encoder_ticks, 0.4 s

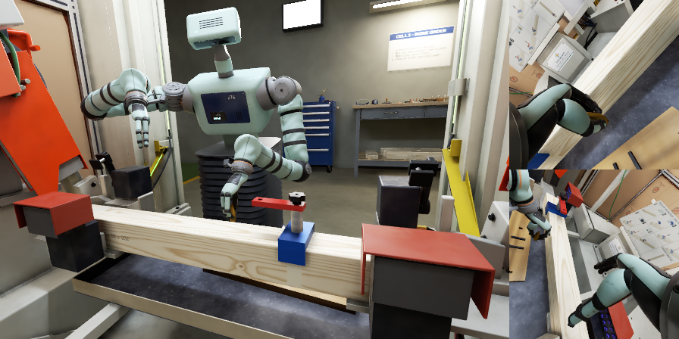R joints 81 67 -44 129 92 -90 70, 527 -112 798, -1 0 -100, 82 58 -1, 81, tips 13 -10 103, 18 89 104, 3 90 105. L joints 29 14 -14 121 35 -103 51, 522 142 592, 0 0 -100, -99 14 0, 11, tips 13 -27 104, 17 -50 105, 3 -51 105. Torso joints 63. Base. Camera 1166 414 870, -93 -29 -21, -28 96 -4
2975,2806,1543,3512,3092,1021,2847,81,13,-10,103,18,89,104,3,90,105,2375,2209,1888,3419,2443,876,2625,11,13,-27,104,17,-50,105,3,-51,105,63,0,0,2048

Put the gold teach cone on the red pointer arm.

2975,2806,1543,3513,3092,1021,2847,81,13,-10,103,18,89,104,3,90,105,2526,2196,2065,3424,2650,617,2649,0,14,-37,101,17,-43,103,4,-47,103,63,0,0,2048
